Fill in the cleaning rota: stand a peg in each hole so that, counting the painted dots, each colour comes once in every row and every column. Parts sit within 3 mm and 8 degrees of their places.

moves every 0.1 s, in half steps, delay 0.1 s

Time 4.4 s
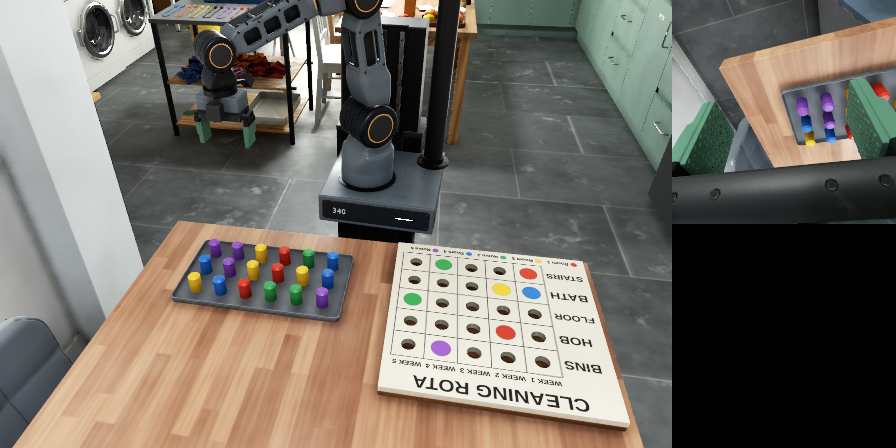C535 R441629512500600500597500476094e513563555

hold
B495500496
B482500487
B467501476
B459501469
B460501471
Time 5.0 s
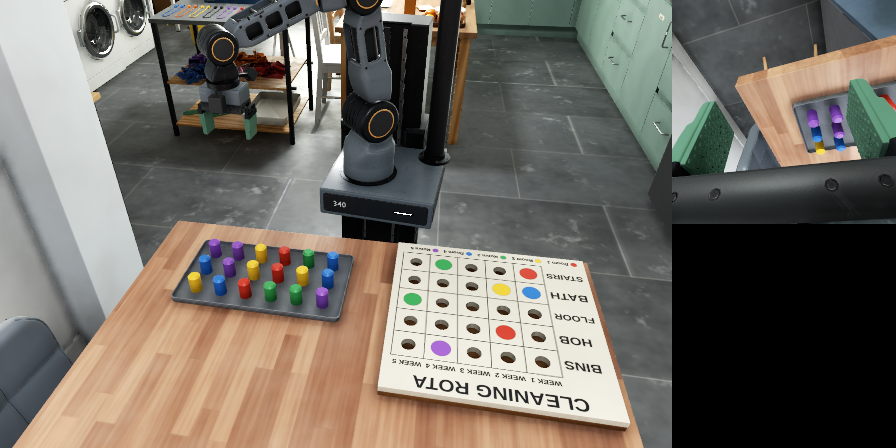C535 R441629527500600500596500471094e514563563

R499500498 B471501479
B487500491
R499502494 B498500506
B501500519
B500500531
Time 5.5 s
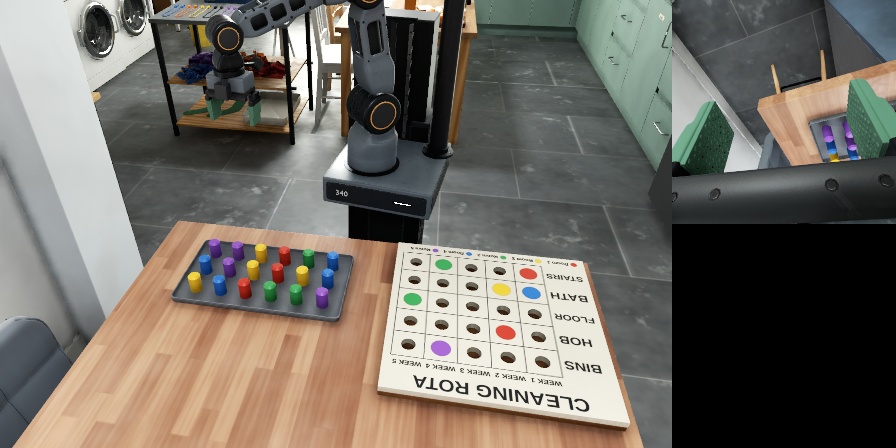C535 R441630539500600500595500467094e516563575

B500500541
B500500551
R501500497 B500500559
B500500566
B500500571
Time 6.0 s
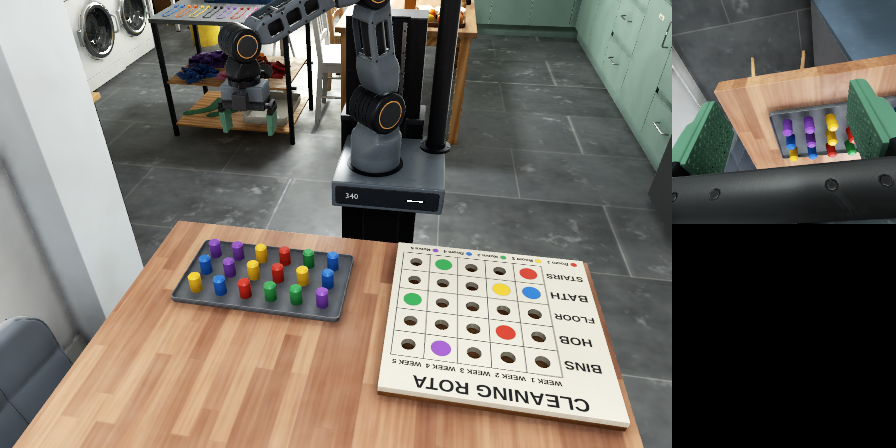C535 R453629524500600500599500485094e520563573

B500500575
B500500576
B500500576
B500500574
B500500569
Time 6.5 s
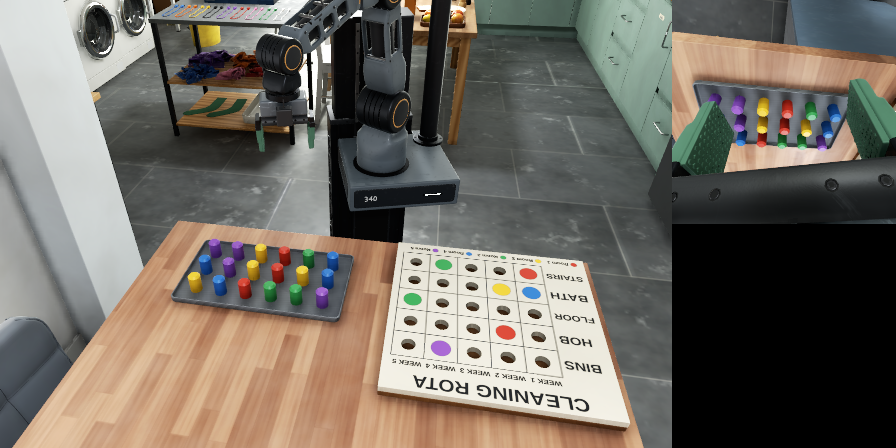C535 R476629505500600500599500514094e526563571

B500500562
B500500554
B500500545
B500500535
B500500523
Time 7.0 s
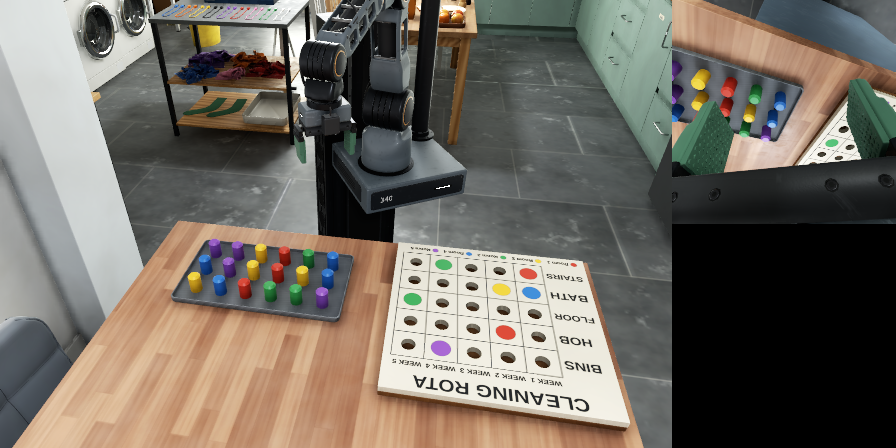C535 R497629495500600500594500535094e531563571

B500500510
R498500501 B502500497
B507500484
B513500470
B519499457
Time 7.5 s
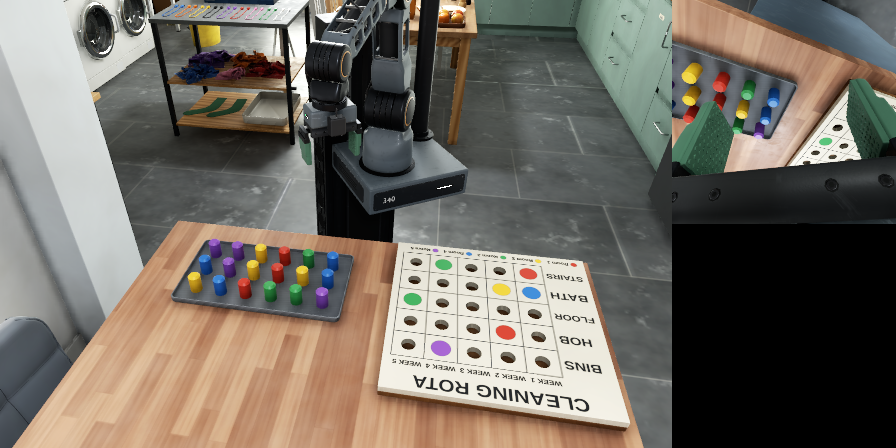C535 R497629494500600500594500535094e532563570

R498500498 B524499446
B528498438
B531498432
B532498428
R498500500 B533498428
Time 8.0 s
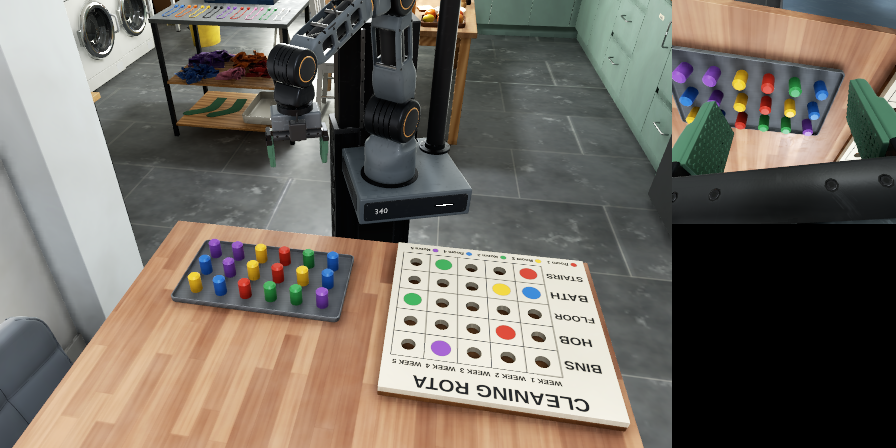C535 R479629490500600500599500513094e531563556

R498500502 B533498428
B531498432
B528498438
B524499448
B519499460
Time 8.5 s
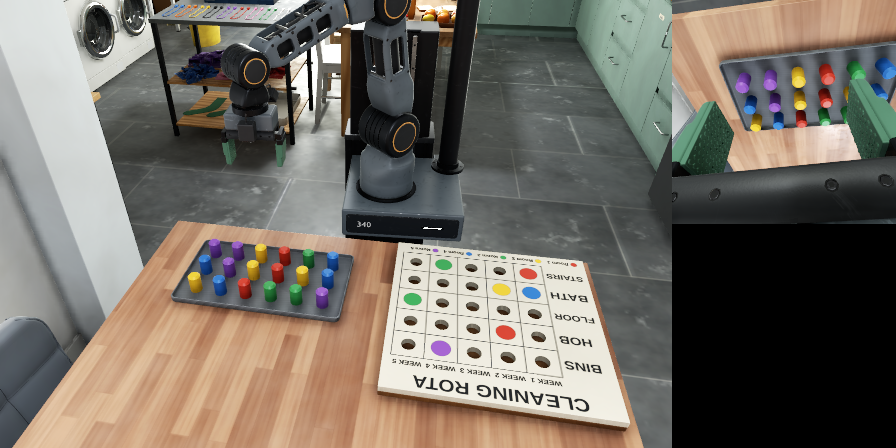C535 R458629490500600500599500486094e525563541

R502500499 B514499471
B508499483
R502500499
hold
hold
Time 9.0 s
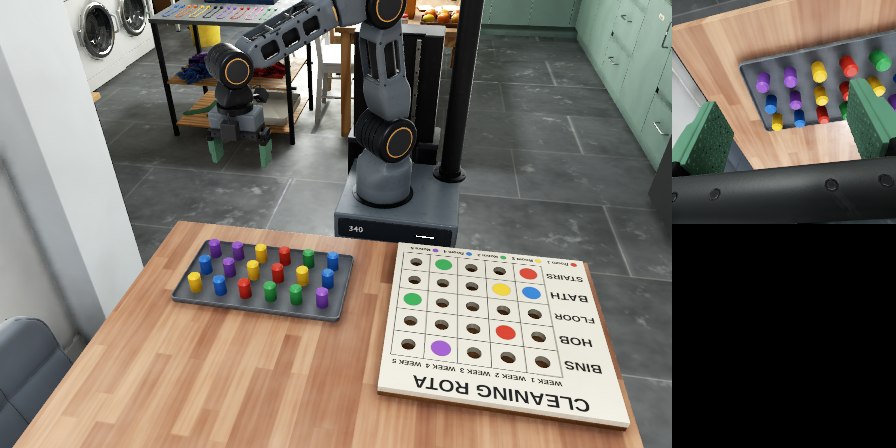C535 R452630491500600500598500479094e522563536

hold
hold
hold
R513508484500500500460 B500500500
R526518467500500500460
R540526451500498500460
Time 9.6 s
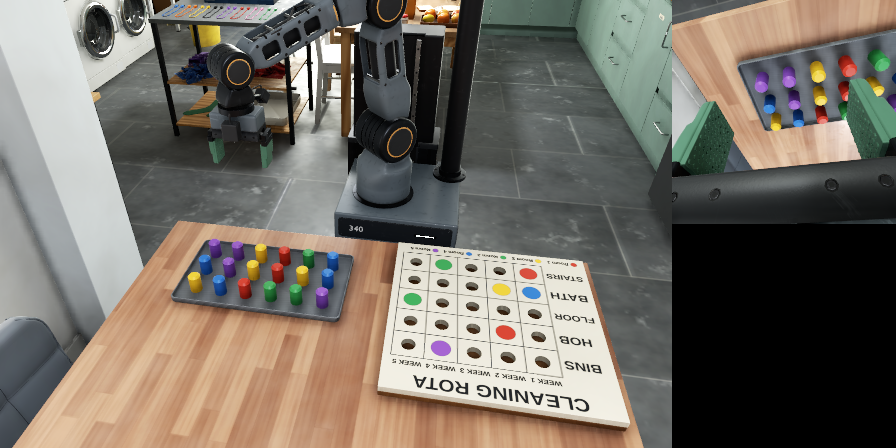C535 R454630490500600500598500479094e523563535

R550534439
R556538432500498500460
R556540432500498500460
R556544432500498500468
R554548433
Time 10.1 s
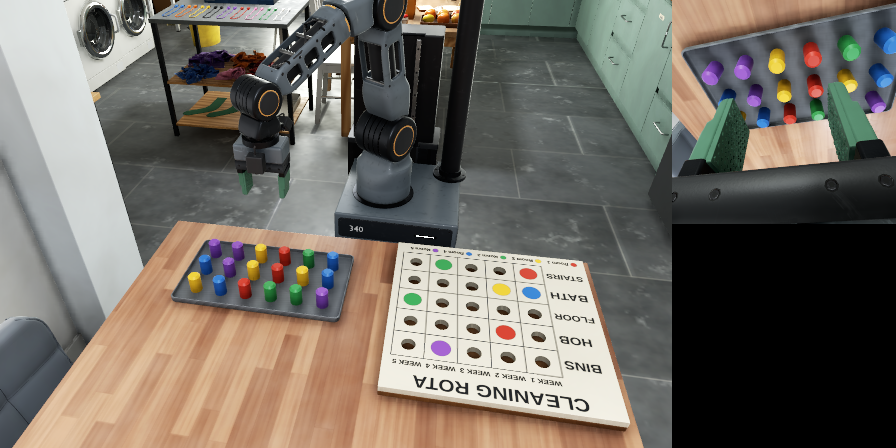C535 R467640473500600500598500481061e522563531

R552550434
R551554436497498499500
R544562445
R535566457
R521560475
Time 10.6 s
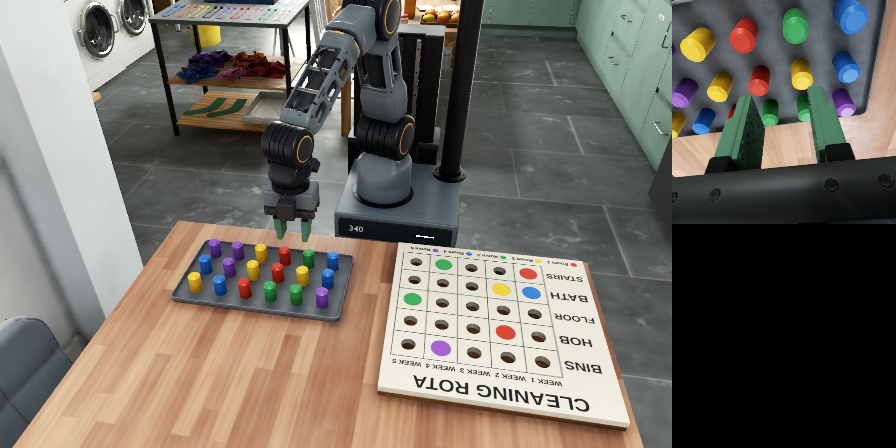C535 R481655456500600500598500482038e519566520

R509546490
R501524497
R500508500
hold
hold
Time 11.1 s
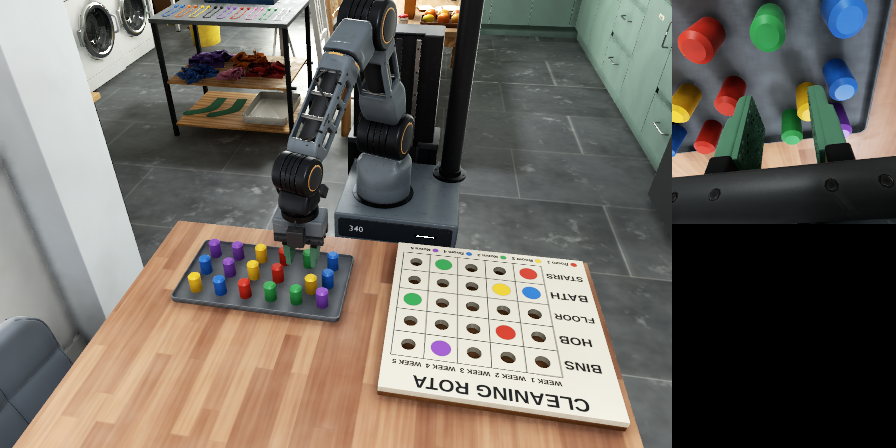C535 R484665452500600500598500482038e517568514

R500494496500514500495
R502492493500530500500
R505492492500536500500
R507496489500538500500
R508498486500536500500
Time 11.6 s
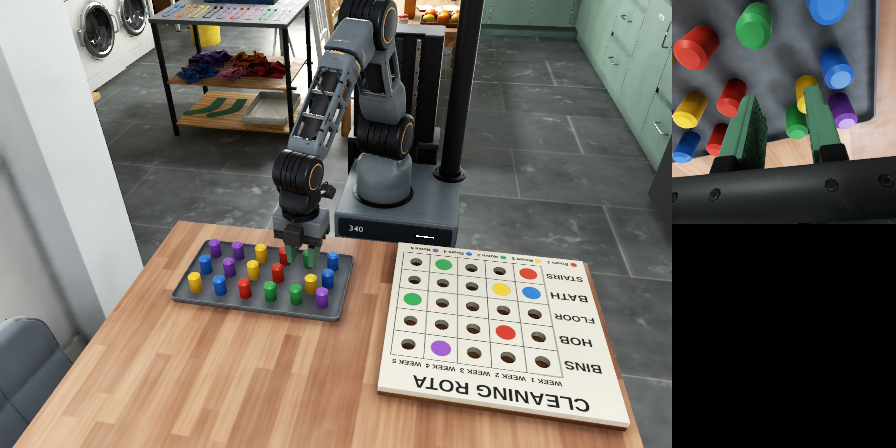C535 R484663451500600500593500464033e517568514

R508498486500536500500
R506500487500536500500
R506502487500536500500
R506502487500536500500
R507502489500536500500
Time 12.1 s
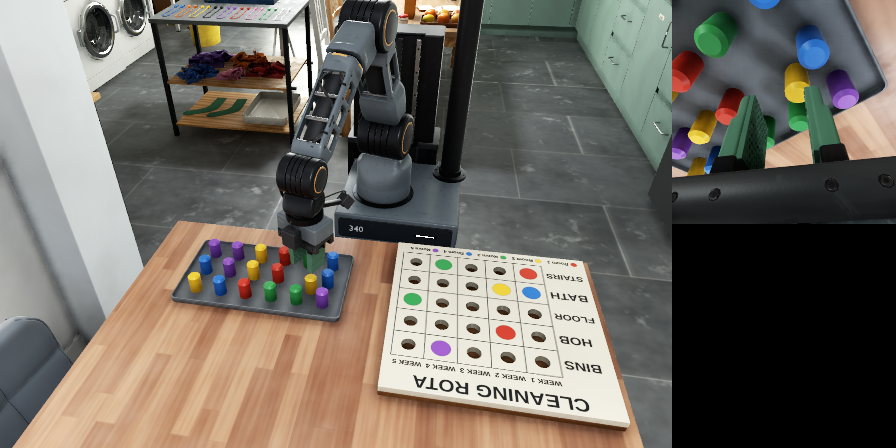C535 R486663447500600500575500434033e517569512

R507506491500536500500
R505510492500534500500
R502508495500520500500
R500502500500506500500
hold
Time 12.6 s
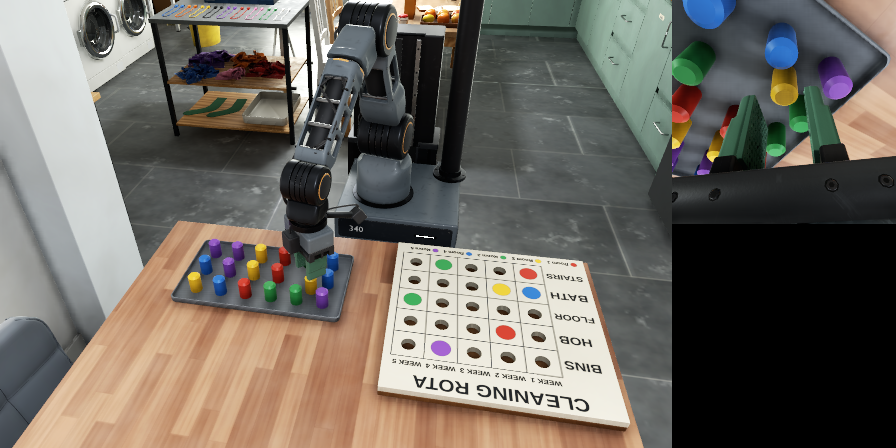C535 R488665445500600500552500415033e517570510

hold
R500518500
R500536500
R500540500
R500534500
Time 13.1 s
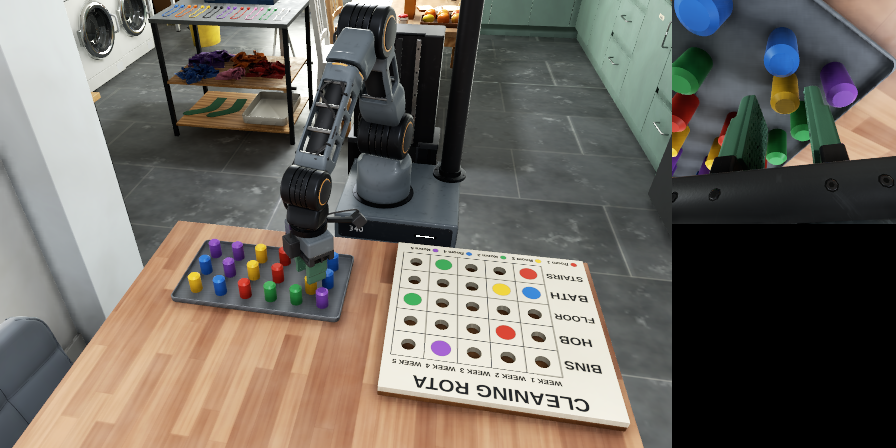C535 R488669445500600500552500415033e517571508

R500518500
hold
hold
R500500500500500500467
hold
hold
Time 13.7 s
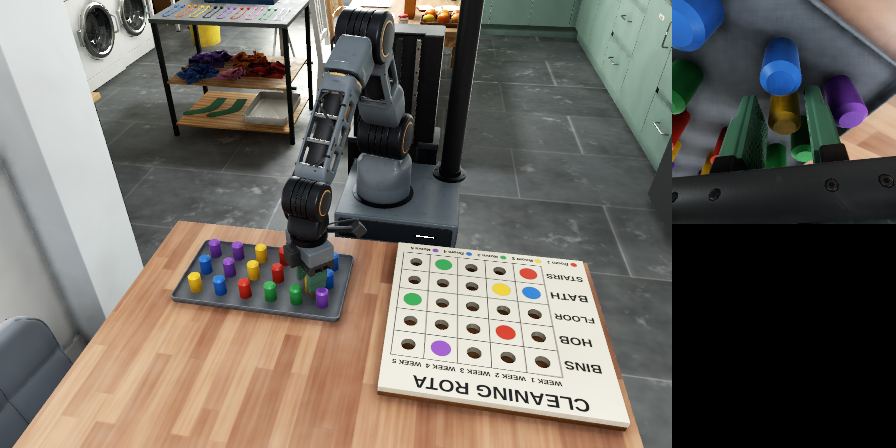C535 R488673445500600500552500415033e516572506

hold
hold
hold
R500496500
R500478500
R504456499
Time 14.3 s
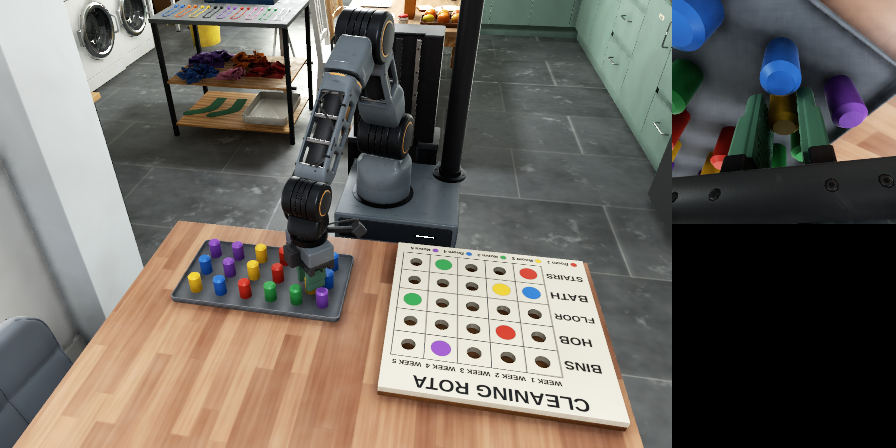C535 R488673445500600500552500415023e516572506

R518436491
R538428482
R563444468500496500500
R581466459500492500500
R590486456500484500500
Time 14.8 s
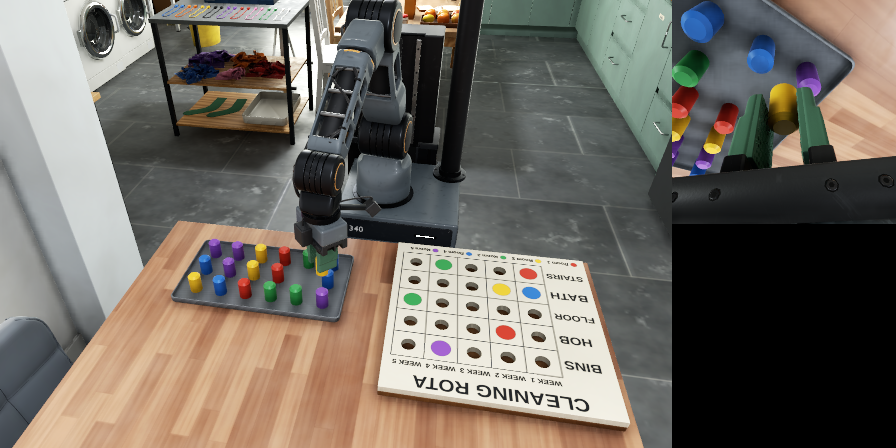C535 R499657440500600500554500416023e523569511

R592494455499474498500
R592498455499470498500
R592500455499472498500
R594502455500472500500
R594502455500470500500
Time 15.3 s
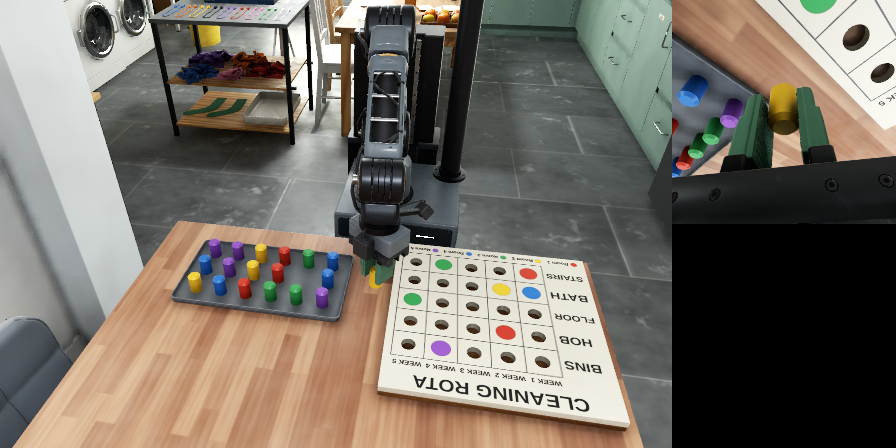C535 R521655428500600500570500429023e528571505

R592502453499472498500
R592500455499472498500
R592500455499470498500
R592502455500470500500
R592502453500472500500
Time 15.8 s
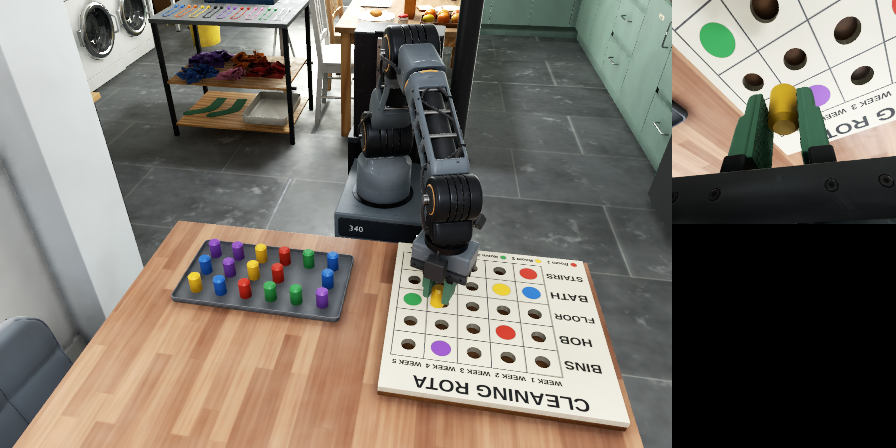C535 R547655416500600500587500451023e537578495

R592500453499472498500
R592502455499472498500
R592504455499474498500
R590510456500480500500
R581518459498488501500
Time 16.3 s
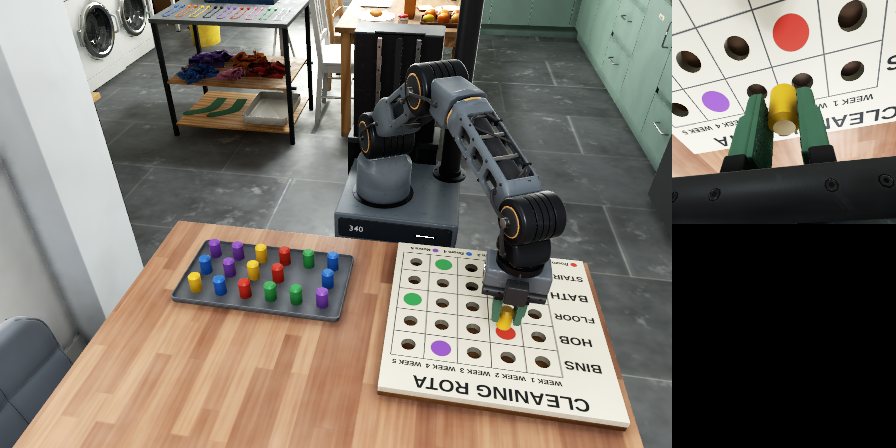C535 R573656403500600501597500476023e549592483

R560526472497494499500
R536528482
R516518492
hold
hold
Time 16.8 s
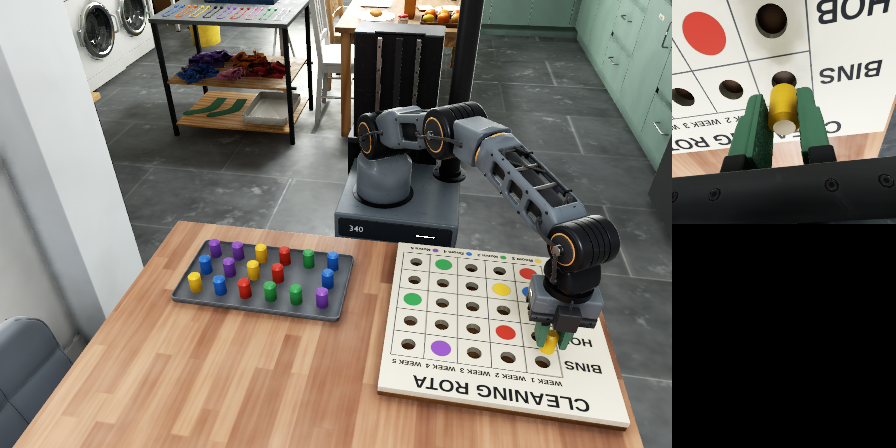C535 R587661396500600500598500482023e557607475

hold
hold
hold
R496514495
R494526489
R495528491
